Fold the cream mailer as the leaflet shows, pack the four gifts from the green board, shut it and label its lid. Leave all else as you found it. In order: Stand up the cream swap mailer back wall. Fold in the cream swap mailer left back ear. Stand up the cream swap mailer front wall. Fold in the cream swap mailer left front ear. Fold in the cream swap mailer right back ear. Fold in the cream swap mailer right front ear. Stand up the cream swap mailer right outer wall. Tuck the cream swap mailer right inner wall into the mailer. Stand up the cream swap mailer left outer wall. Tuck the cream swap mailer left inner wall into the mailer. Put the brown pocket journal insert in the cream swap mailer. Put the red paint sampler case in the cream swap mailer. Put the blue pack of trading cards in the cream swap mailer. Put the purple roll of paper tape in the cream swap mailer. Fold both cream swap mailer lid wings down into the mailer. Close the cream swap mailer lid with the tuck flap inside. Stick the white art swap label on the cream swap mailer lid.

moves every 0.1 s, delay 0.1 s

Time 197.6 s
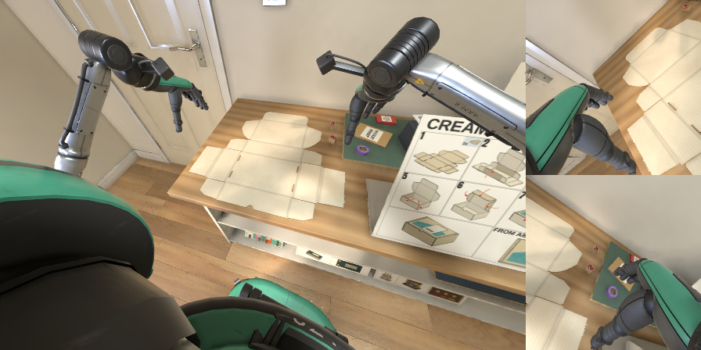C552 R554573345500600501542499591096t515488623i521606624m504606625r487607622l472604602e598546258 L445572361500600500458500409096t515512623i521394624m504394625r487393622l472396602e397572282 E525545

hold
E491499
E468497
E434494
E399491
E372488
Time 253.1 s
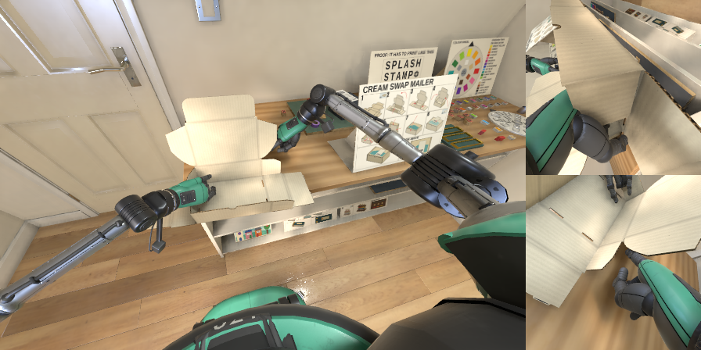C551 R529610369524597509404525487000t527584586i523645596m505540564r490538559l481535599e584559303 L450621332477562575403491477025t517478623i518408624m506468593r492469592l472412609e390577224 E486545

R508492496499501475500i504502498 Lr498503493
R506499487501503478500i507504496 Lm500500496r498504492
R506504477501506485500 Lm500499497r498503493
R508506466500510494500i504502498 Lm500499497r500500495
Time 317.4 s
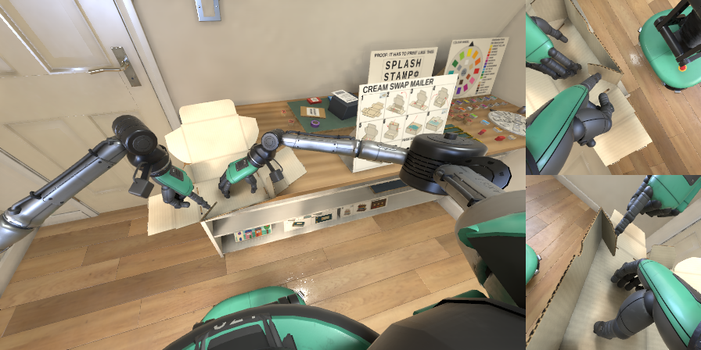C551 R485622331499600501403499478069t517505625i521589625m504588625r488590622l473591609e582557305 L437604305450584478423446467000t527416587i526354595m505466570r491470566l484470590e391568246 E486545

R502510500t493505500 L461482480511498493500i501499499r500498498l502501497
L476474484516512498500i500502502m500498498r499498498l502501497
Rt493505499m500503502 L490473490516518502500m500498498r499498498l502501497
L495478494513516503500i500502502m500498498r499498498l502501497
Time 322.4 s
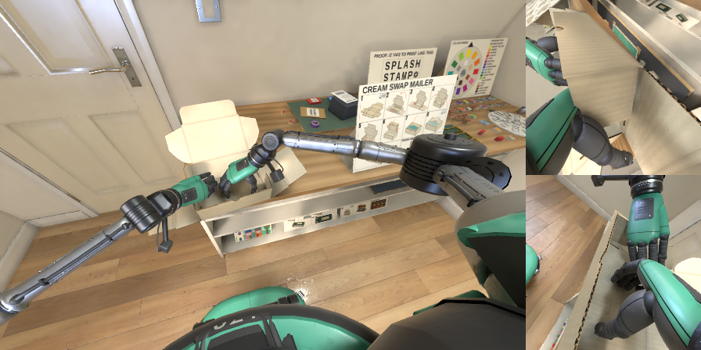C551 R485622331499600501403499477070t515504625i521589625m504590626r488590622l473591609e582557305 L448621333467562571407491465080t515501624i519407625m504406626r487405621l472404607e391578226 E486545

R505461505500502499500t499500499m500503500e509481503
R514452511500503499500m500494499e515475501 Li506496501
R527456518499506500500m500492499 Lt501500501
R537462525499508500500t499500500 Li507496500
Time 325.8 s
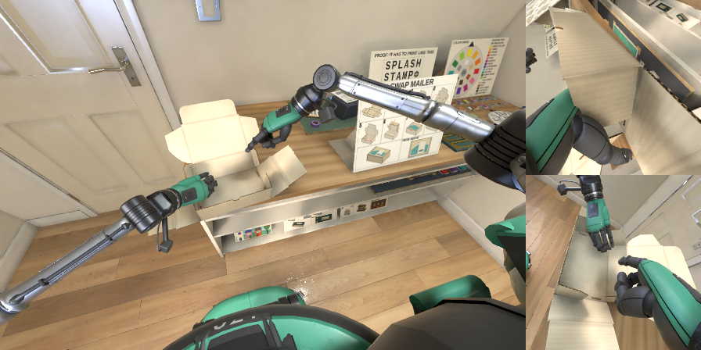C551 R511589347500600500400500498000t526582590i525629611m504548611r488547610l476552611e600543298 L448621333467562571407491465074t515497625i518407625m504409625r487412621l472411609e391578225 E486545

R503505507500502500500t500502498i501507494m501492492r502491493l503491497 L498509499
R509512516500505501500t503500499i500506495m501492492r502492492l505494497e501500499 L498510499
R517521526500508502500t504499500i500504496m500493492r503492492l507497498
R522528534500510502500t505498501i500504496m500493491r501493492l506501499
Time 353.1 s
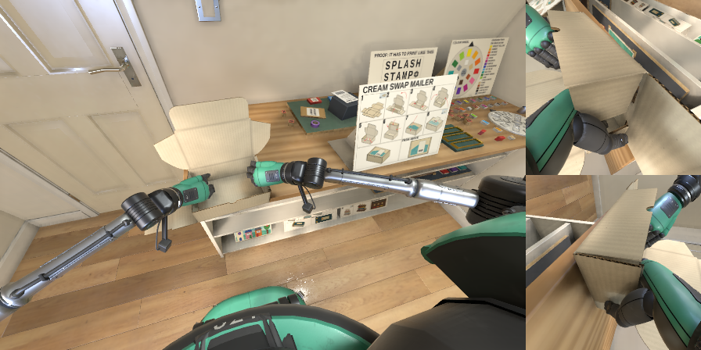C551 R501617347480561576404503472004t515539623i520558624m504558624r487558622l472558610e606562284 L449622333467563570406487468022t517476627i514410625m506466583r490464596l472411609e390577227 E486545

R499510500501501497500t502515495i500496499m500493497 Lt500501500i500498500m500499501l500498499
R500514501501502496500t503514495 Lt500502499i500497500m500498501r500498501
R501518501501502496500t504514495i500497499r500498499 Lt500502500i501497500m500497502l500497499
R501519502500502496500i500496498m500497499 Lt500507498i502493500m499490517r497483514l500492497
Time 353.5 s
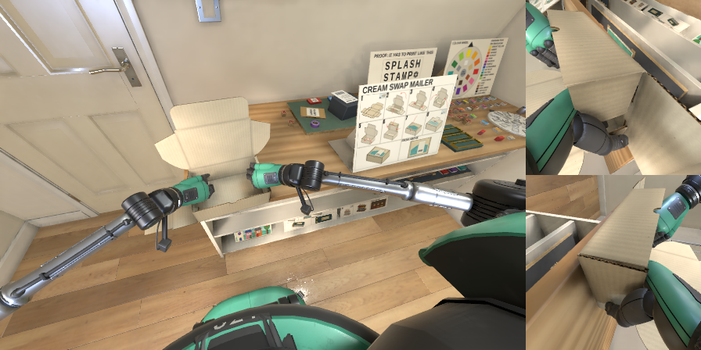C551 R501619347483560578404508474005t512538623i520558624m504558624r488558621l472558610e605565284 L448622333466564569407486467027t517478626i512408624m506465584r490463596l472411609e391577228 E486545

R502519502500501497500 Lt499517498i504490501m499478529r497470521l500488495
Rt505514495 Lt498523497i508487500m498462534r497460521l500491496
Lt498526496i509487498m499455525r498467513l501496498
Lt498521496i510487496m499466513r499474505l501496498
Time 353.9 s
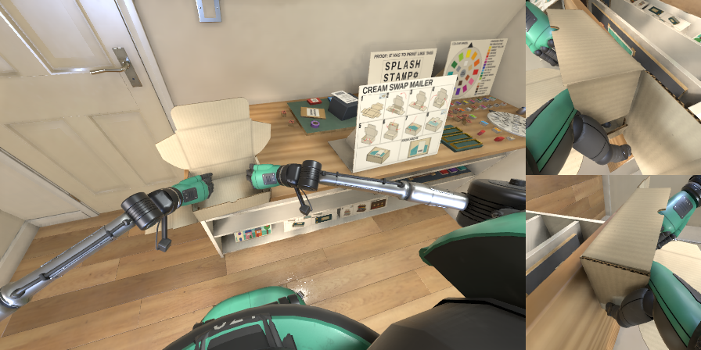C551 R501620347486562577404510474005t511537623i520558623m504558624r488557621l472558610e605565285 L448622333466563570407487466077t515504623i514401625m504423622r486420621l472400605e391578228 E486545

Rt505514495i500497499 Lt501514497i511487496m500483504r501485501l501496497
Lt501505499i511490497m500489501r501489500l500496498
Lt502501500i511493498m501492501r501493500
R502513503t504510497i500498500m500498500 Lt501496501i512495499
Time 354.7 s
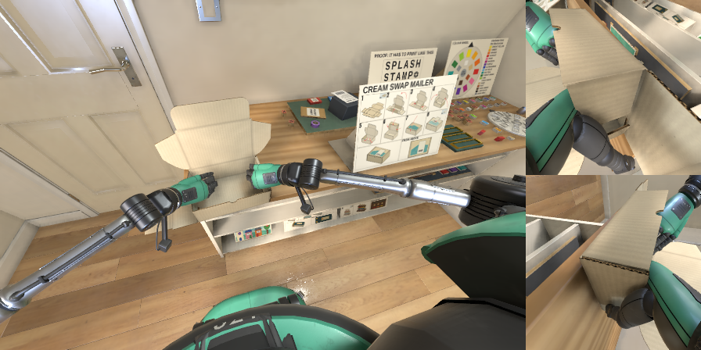C551 R500620346482563575405508471009t511534624i520559624m504558624r488558621l472559610e605562286 L448621333467562571406489466086t515504624i516400625m504408626r487406622l472400605e391578226 E486545

R499495503502497504500t500499500i500503500m500503500r500503500l500503500 Lt500484502i505509502m501504500
Rt501493500i500508501m500507500r500508500l500507500 Lt500489501i505508502
Rt502486500i500514501m500512500r500510500l501511500 Lt500495500r500502500l500503501
Rt503482500i500519501m500514500r500514501l500517500 Lt500501499i505506501r500502500
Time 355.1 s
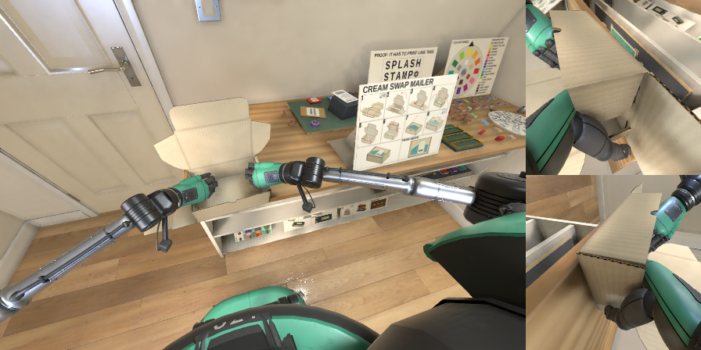C551 R500618347478562576405506468023t512528624i521567624m504566625r488565621l473566610e605561285 L449621333467562571406489467068t515490626i516402625m504411625r487410622l473408608e391578226 E486545

R500500501t502481500i500521501m500515501r500517501l500520500 Lt500504499r500503500l500503501
Rt501481500i500521500m500517501r500521501l500520499 Lm500502500
Rt501485500i500515500m500517500r500518500l500515498 Lt500503500r500503500l500503501
Ri500507500m500512500l500508498 Lt500502500
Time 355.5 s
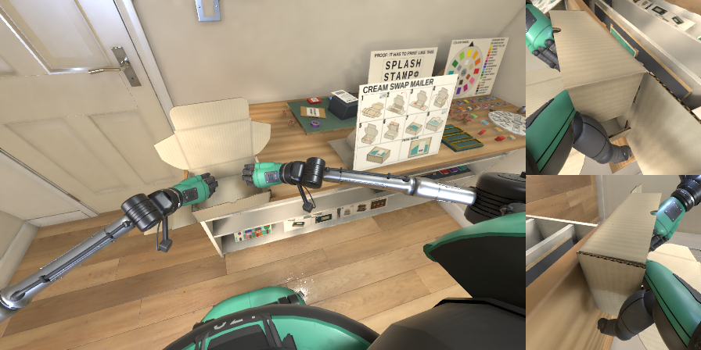C551 R500618347478561576405505468068t514506624i521592625m504586625r488588622l472590609e606561285 L449621333467562571406489467072t515494625i515402625m503411625r488413622l473411609e391578226 E486545

Ri501500500l500504499 Lt500502500
Ri500498500 Lt500502500
Rr500501500 Li506506501
R499501500499500500500 L496506498498500502500
R500503500497500498500 L494498496497501501500
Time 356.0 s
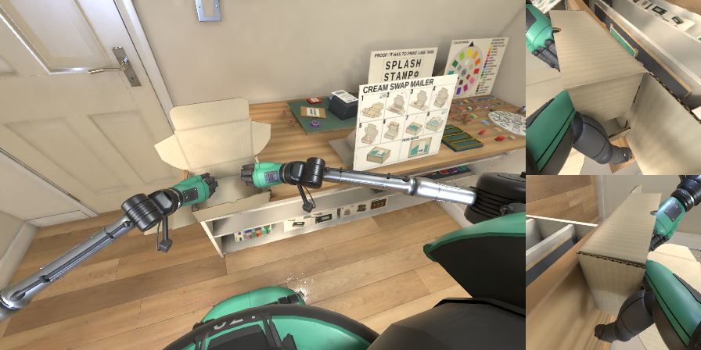C551 R500618347478561576405505468075t515501624i521592625m504592625r488593622l473593608e606561285 L449621333467562571406489467074t515496625i515401624m503412625r488415622l473413610e391578226 E486545

R501505499494500496500e498492508 L492488493497502500500
R502505498493501496500e497491509 L493474491499502500500t500504500i504504501m501494500r500490500l500491497
R502506497493501496500 L496462489i501500500m500493500l500493498
R503506497493501496500 L497455485500499499500t500504500i500499500r500492500l500493498
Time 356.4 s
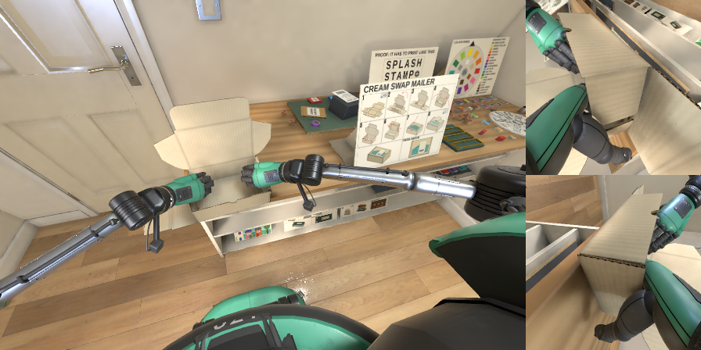C551 R501620345482568571405507469075t515501624i521592625m504592625r488593622l473593608e605558288 L447614330470564570405489469074t515498625i521407625m504410626r488410622l473408608e386571224 E486545

R503506497493500495500 L496456481498497497500
R503507497493500495500i501500500 L493467475491493493500
R503508497493501496500 L490481470484488488500
R503508497i503500501 L487489468480485485500
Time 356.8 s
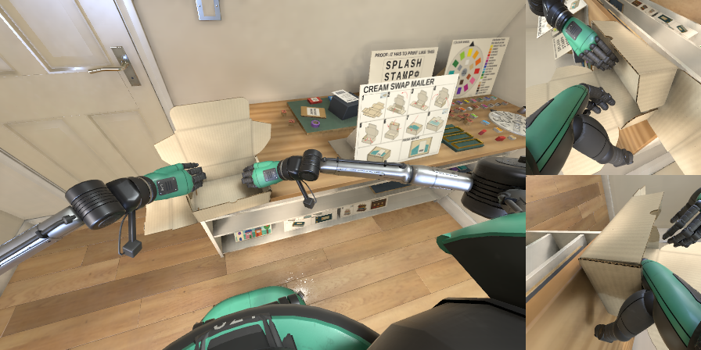C551 R502621345486575565406509468076t515501624i517593625m504592625r488593622l473593608e604557290 L445600321470571564407493464080t515501625i521406625m504406625r488405622l473406607e380561220 E486545

R502508497498500497500i504499501 L487492468479485484500
Ri505499501 L487493468479485484500
Ri507499501 L487494469480486485500
R502507498 L489495474483488487500
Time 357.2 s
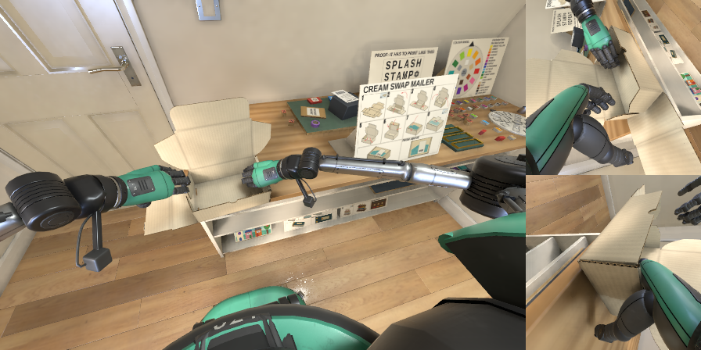C551 R502621344486576563405509469076t515501624i515593625m503592625r488593622l473593608e603557290 L440597307477591536415500447080t515501625i521406625m504406625r488405622l473406607e376550212 E486545

Ri508499501 L492497482487491491500
Ri509499501 L495498491493495495500
L498499497497498498500
Ri510498500
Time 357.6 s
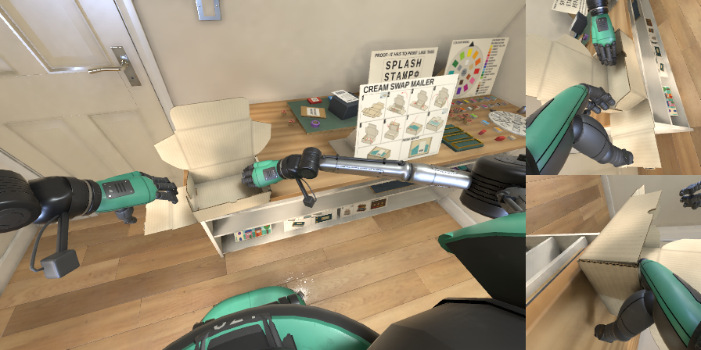C551 R502621345486576563405508469076t515501624i517593625m504592625r488593622l473593608e604557290 L437596299485597520421500439080t515501625i521406625m504406625r488405622l473406607e375544209 E486545

hold
Ri510498500 Li500498500m500501500r500501500l500501500
Ri510498501 Lt500485500i500494500m500512500r500513500l496501500
Ri510498501 Lt499472500i501487497m499509501r498512501l497512504
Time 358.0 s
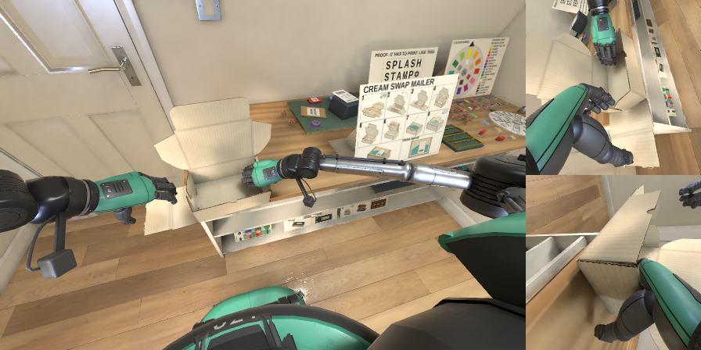C551 R502621345486576563405508469075t515501624i519592625m504592625r488593622l473593608e604556290 L437596299485597520421500439080t515501625i521405625m504406625r488406622l473408608e375544209 E486545

Ri511498501 Lt498472500i502487497m499513499r497513500l498512503
Lt501470496i502487496m500513498r498513499l498512503
Lt504470490i502488495m501513497r500513498l499512502
Ri510499501 Lt506471488m502512497r501512498l500512501
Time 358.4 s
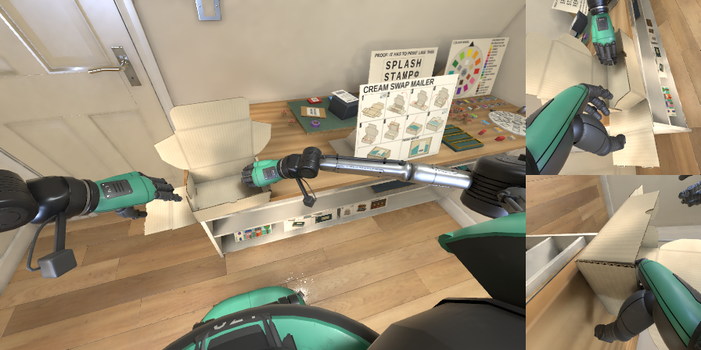C551 R501621345486576563405508469075t515501624i521592625m504592625r488593622l473593608e604556290 L437596299485597520421500439046t514467624i523388622m503423624r485424621l469422612e375544209 E486545

Lt506473485i501495497m501512496r501512497l501512501
Lt506476482i501492496m501512496r501512496l503511500
Ri509499500 Lt505478480i501492495m500511495r502511496l504511499
Lt505482482i501492495m500511494r502511495l504511499
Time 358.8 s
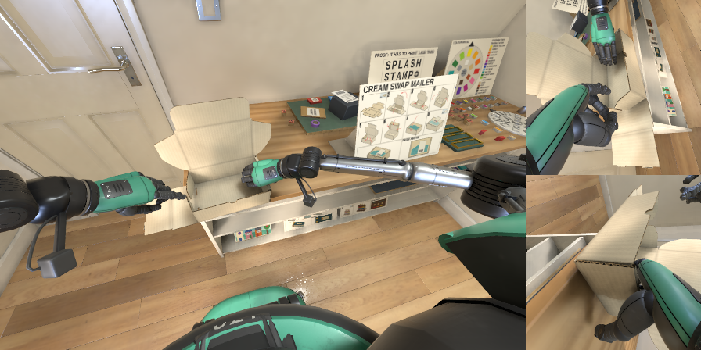C551 R501620345485576563405507469075t515501624i521591626m504592625r488593622l473593608e604556290 L437596299485597520421500439009t522433605i524379617m505438620r486439618l471436613e375544209 E486545

Lt504487485i501495496m500510494r502511495l504511498
Ri509500500 Lt502492491i501493494m500510493r501510494l504510497
Lt501496497i501493495m500509493r501510494l504509497
L497502499498499500500t499499499i501491493m500509493r501509493l503507497
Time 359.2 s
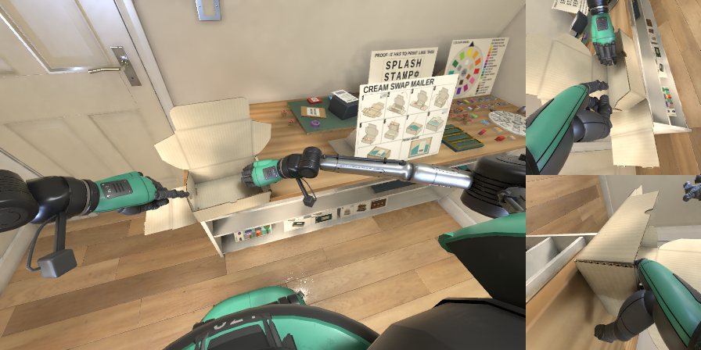C551 R501620345485576563405507469075t515501624i521592625m504592625r488593622l473593608e604556290 L437596299485597520421500439000t527416588i526369609m504452611r489454610l477451610e375544209 E486545

L487507494491497502500t503501499i500492493m501508492r501509493l503506498
L475513487483494504500t504501500i500496496m501508492r501508492l505502499
L464517481475492506500t504502501i500496496m500507492r501508492l506501499
L462522479472491508500t505502501i501496496m500507491r501507492l506498500
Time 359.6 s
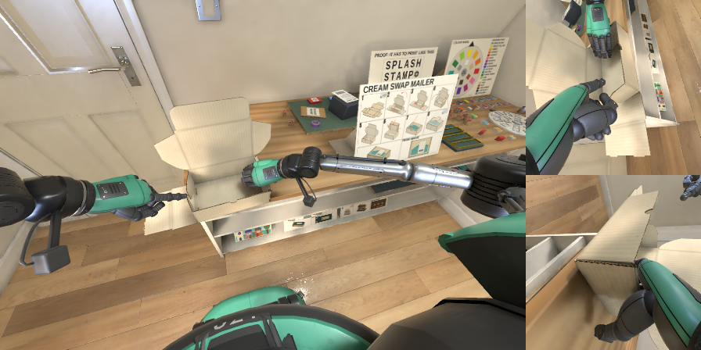C551 R501620345485576563405507469075t515501624i521592625m504592625r488593622l473593608e604556290 L430599295481598504425488435000t530417588i526364605m505461602r490463602l475454609e375544209 E486545

L477529485476494508500t505502501m500506491r501507491
L494533497482499508500t503500498i501496496m500506491r501506491l503498500
L504524518488509508500t500499498i500496495m500505490r501506491l503498500
Ri509500500 L508509536492518508500t496498499m500504491r501505491l502499500
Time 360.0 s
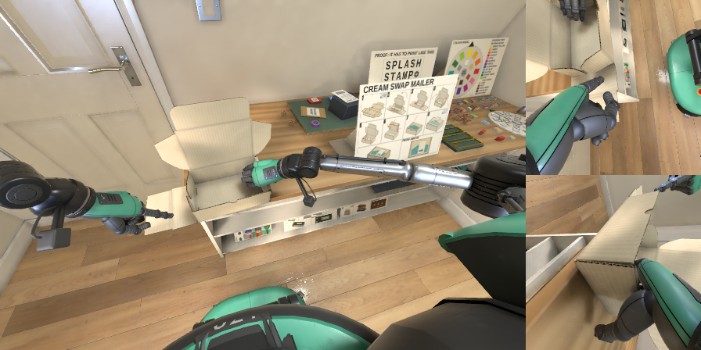C551 R501620345486576563405508469075t515501624i521592625m504592625r488593622l473593608e604556291 L422611291470591473430459442000t534418587i527359600m505470590r491472590l478454609e378557219 E486545

L513497546494523509500t495499499i500496495m500503492r501504491l503501499
Ri508501500 L519493546495524510500t496499500m500501494r501503492
L529492538496521510500t497499500m500500495r500501494l502501499
L537493526497517509500i501496495m500499496r500500495l502501499
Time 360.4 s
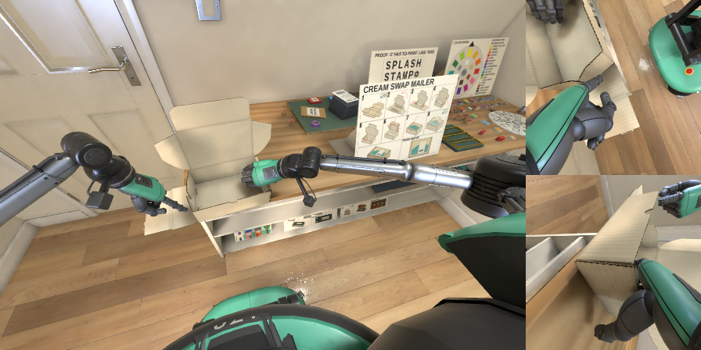C551 R501620345486576563405508469075t515501624i521592625m504592625r488593622l473593608e604556290 L429609308451584478422446469000t529417587i527357598m505472580r492476580l479455608e390566244 E486545

L539495509498511506500t498500500m500498496r500499496l503502499
L533498498m500498497r500499496l503503498e513502516
L519500494500502500500t499500500i501497495m500498497r500499496
Lt499500500i501497495m500498497r500499497l502500499
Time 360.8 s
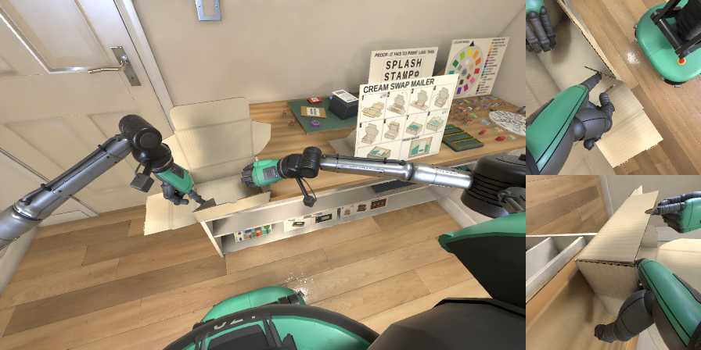C551 R501621345486576563405508469076t515501624i521593625m504592625r488593622l473593608e603556290 L440608310444581481422441477000t527417587i527354594m505470576r492475575l479458607e396568253 E486545

Li501497495m500498497r500498497l503501499
L500500501m500498497r500498497l503502498
Li502497495m500498497r500498497
L492500502501498499500m500498497r499498497
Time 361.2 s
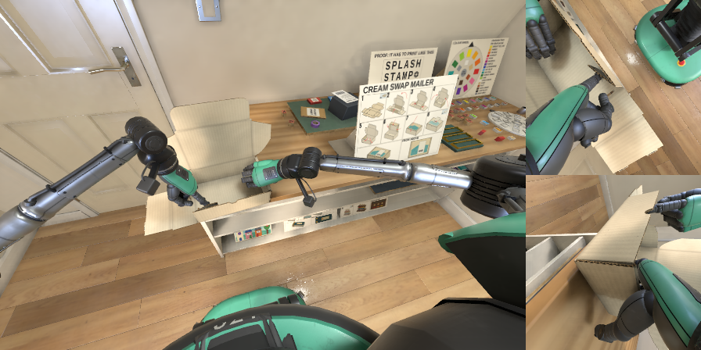C551 R501621345486576563405508469075t515501624i521592625m504592625r488593622l473593608e604556290 L441608310444581482422442478000t527416587i527354594m505467572r492473571l479460605e396568253 E486545

L478502504501494497500m500498497r499498497l503502498
Ri508500501 L464502497502489493500i502497495m500498497r499498497l503502498
L455500485504485490500i501497495m500498497r500498497l503502498
L460502470508481487500i500498497m500498497r500498497l503502498
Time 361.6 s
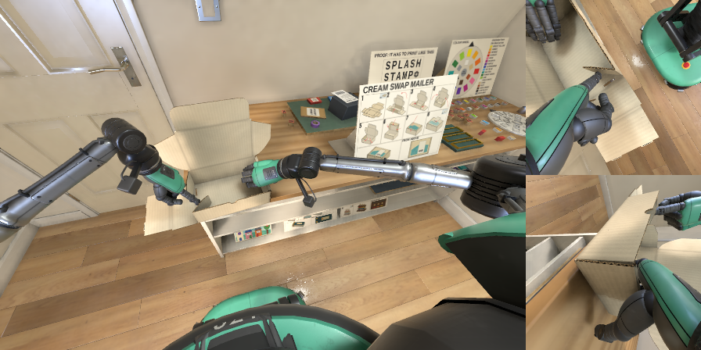C551 R501621345485576563405507469075t515501624i521592626m504592625r488593622l473593608e604556290 L427609306457587478421451462000t527416587i528353593m505464568r491470566l479462604e388566242 E486545

L473509458512479485500i499499499m500497497r500498497l503502498
L486515452513478484500i499500500r500498497
L492516451514479484500i499500501m500497498r500498497l503501498
Ri508502500 L495517453514480485500i499502502r500498497l503500498
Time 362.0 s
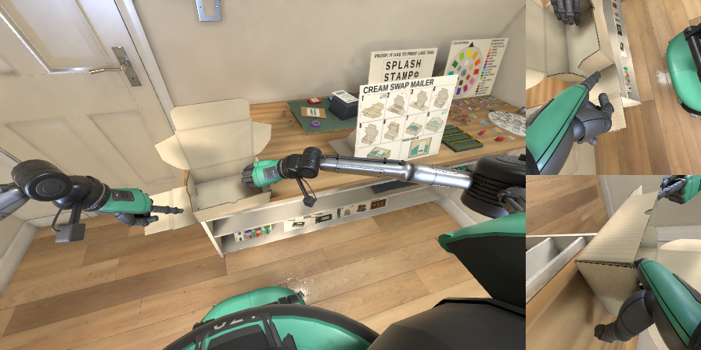C551 R501621345485576563405507469075t515501624i521591626m504592625r488593622l473593608e604556291 L423614290480597484428474436000t527416587i527353592m505461565r491468563l480465601e376550210 E486545

L497519454514481485500i500502503r500497498e498406458
L498521459513482486500i500500499r500497498l503500498e506429476
L499523473511485489500r499497498l503500498
L503527484508489492500i500498497r499497498l503500498
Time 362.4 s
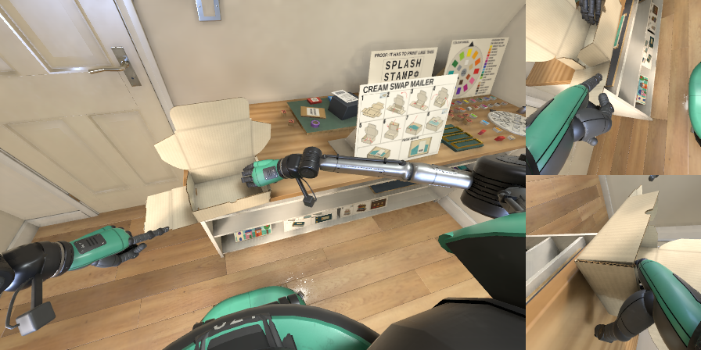C551 R501621345485576563405507469076t515501624i521593626m504592625r488593622l473593608e603556291 L423623274500600501445501417000t527416587i527356596m505460564r490464560l483467598e376521198 E486545

Ri508501500 L506528493506492494500i500497496l502500498
Ri508501499 L507525497505494496500r500499499l502500498
L507523500504495497500l502500498
L507522502504495498500i500499499l502500497
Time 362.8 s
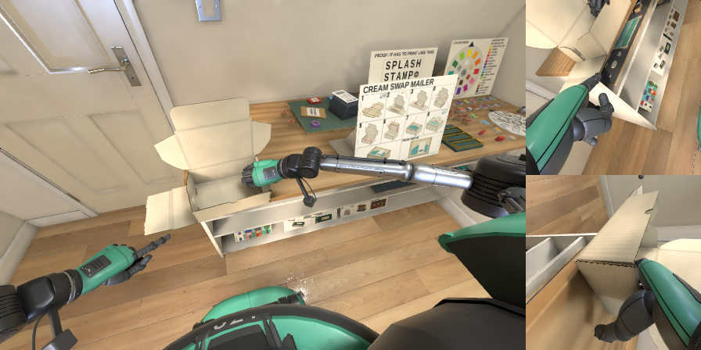C551 R501621345486576563405508469076t515501624i521592625m504592625r488593622l473593608e604556290 L425633273506599508453510412000t527416587i527354594m505460564r490462558l484468595e376530196 E486545

L506520508503496498500l502500497
L505516514503497498500l502500497
L503509518l502501497
L501501521i500501501l502501497
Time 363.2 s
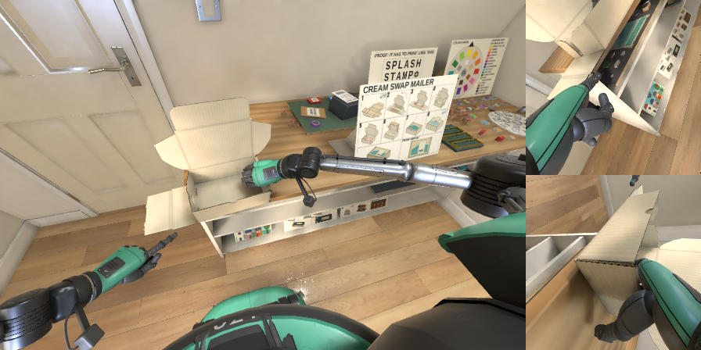C551 R501621345486576563405508469076t515501624i521593625m504592625r488593622l473593608e604556290 L427639278508599512456514411000t527416587i527354594m505460564r490462558l485469592e376538200 E486545

Ri507501501 L498490518500500501500l502501497
L496483514499501501500i500501501l501500497
L496480511499504501500i499501500l501500497
L497483511499507501500i498500499l501500497
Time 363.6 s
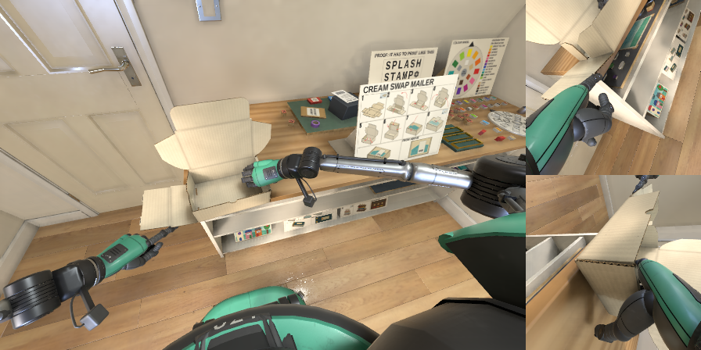C551 R502621345486576563405508469076t515501624i521592625m504592625r488593622l473593608e604556291 L426633284507599510453512413000t527416587i527358598m505460564r490462558l487470587e375538201 E486545

L497484513499508501500i498499498l501500497
L497485513499508501500i497496496l501500497
L498481516498512501500i497496495l501500497
Ri508500501 L499477521497517502500i498496496l501501497
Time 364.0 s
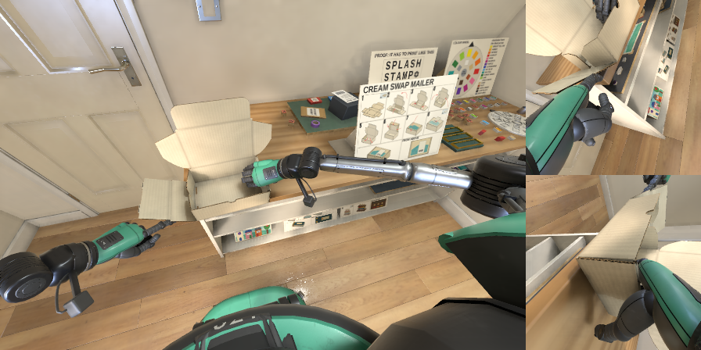C551 R502621345486576563405508469076t515501624i520593625m504592625r488593622l473593608e604556290 L425628288506600508442510419000t527416587i525357597m505460564r490462558l487470584e375537202 E486545

L503476526497521502500i500496496l501501496
Ri509500500 L506479528497522502500i503498498
L507480529497521502500i505498498
L506480531498520501500i506497496l501500497
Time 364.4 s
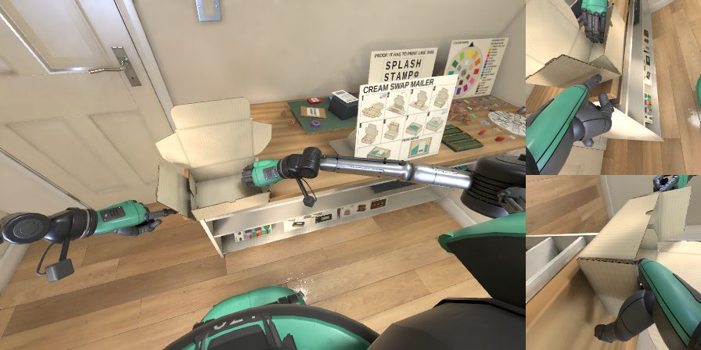C551 R502621345486576563405508469076t515501624i521592625m504592625r488593622l473593608e604556290 L427618299504600502419504442000t527416587i527357598m505460564r490462557l487471582e375541212 E486545

L502477530499517500500i506497496l501500496e502505534
L496474529499514500500i503497495
L492473526500511500500i499497495l501500496
L492477522500510500500i494496495l502500496
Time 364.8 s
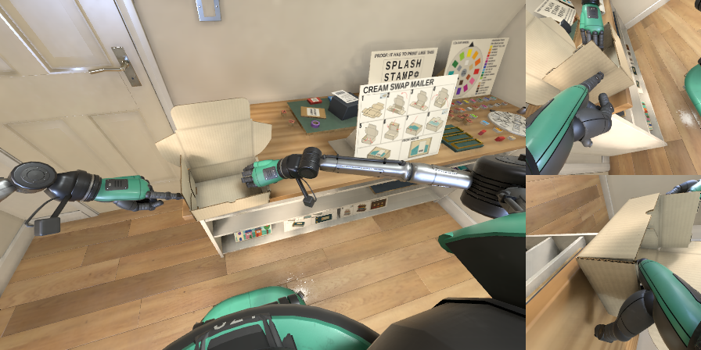C551 R501621345486576563405508469076t515501624i521593625m504592625r488593622l473593608e604556290 L426609309504600500410504457000t527416587i531356596m505460564r490462557l486471580e375543224 E486545

L494485514500507500500i491496495l502500496
L497493507i491496495l502500496
Li493497495l502500496
Ri509499501 Li498497495l502500496
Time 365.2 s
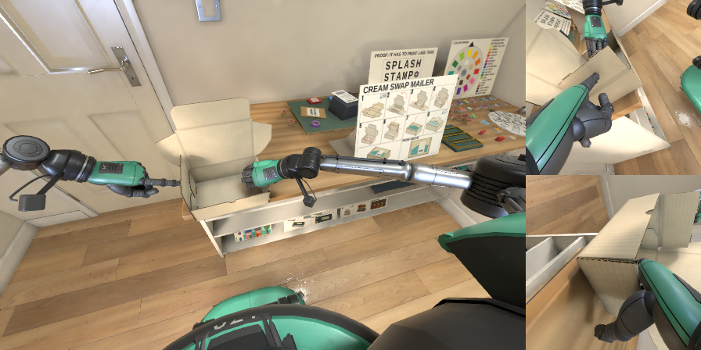C551 R501621345486576563405508469076t515501624i521593625m504592625r488593622l473593608e604556290 L424605313505600500407504463000t527416587i520352592m505460564r490461557l485471578e376543228 E486545

Li505497495l502500496
L503499502501500499500t495522523i503530526m500500524r500503525l493486521
L511495505504500496500t489562536i499590530m499470558r498476559l486454533
Ri509500500 L520492509508501492500t489558533i497590523m499466555r497464558l489454529
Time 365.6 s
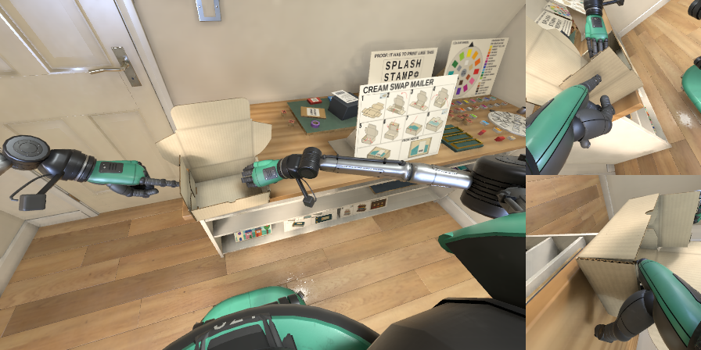C551 R501621345486576563405508469075t515501624i521592626m504592625r488593622l473593608e604556290 L426604313507600503407507463000t523435607i522383619m505461590r490465583l477459598e376543228 E486545

L526489512511502489500t493543516i498562501r498462537l496461511
L529489514513502488500t497522503i500516495m499484507
L530488515514502489500t499511501i500486504m499487504r500488503l501492499
L529490514515501493500i500479505m499487503
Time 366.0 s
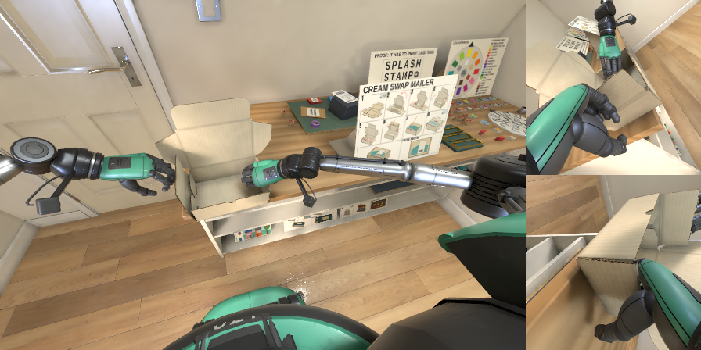C551 R501621345486576563405508469076t515501624i521592626m504592625r488593622l473593608e604556290 L437599319522596519409527469033t516481624i521441621m504426624r488427620l472421609e377546228 E486545

L526495513515498501500t499504501i500481504m500488503
Ri510499500 L523499512516495507500t500502500l500499500
L520504511516494511500e499495502
L518509509516495512500m500497500e500495505
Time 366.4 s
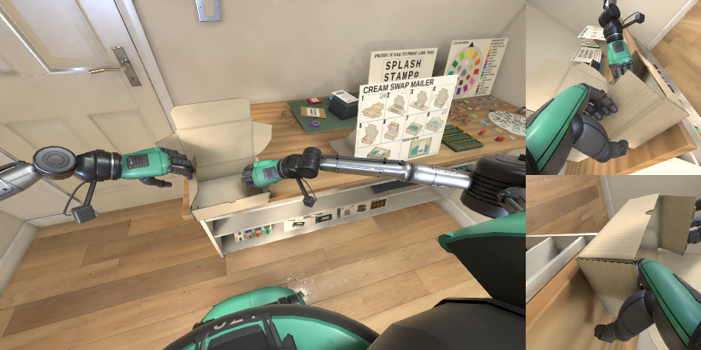C551 R501621345486576563405508469075t515501624i521592625m504592625r488593622l473593608e604556291 L447598325512590543408526470050t515485624i521425625m504415627r488421621l472418609e377546229 E486545

Ri509500500 L516515508516496511500i501497500m500501500
L514520507515496509500i501495500m500505499
L511524505514497508500m500506499e504520501
L507526503513498508500i500495500
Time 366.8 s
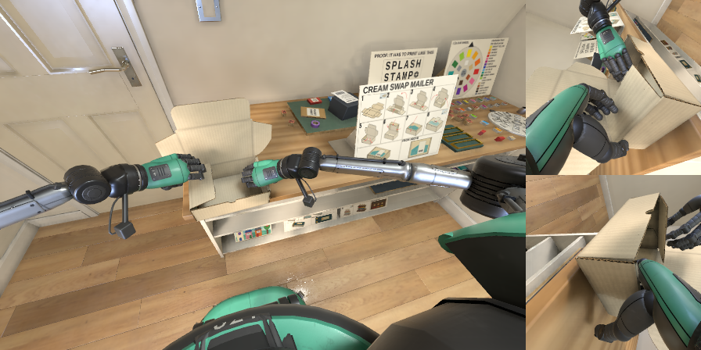C551 R501621345486576563405508469076t515501624i521593625m504592625r488593622l473593608e604556290 L452606328499580560407521470049t515485624i521421625m504420626r488421621l472418609e378548231 E486545

L503520501509498506500
Li500498501
hold
Li501501501
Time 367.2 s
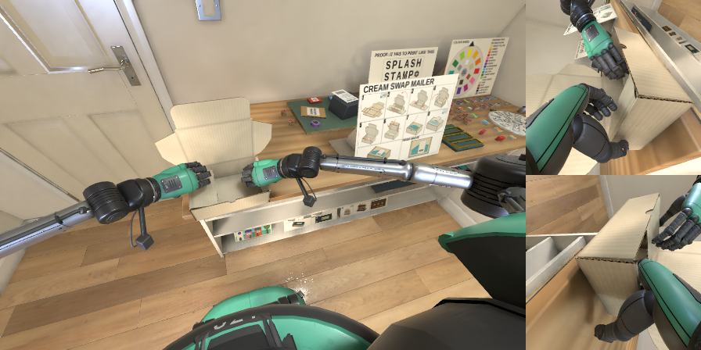C551 R501620345486576563405508469076t515501624i521593625m504592625r488593622l473593608e604556290 L452609328495576565407520470050t515485624i521418626m504421625r488421621l472418609e379554229 E486545

hold
Ri509499501 L499503502500500502500t500496500i500503500m500505500r500504500l500506500
L499508501502499504500t500490500i500509499m500510500r500510500
L499511501504499506500i500512499m500507500l500506500
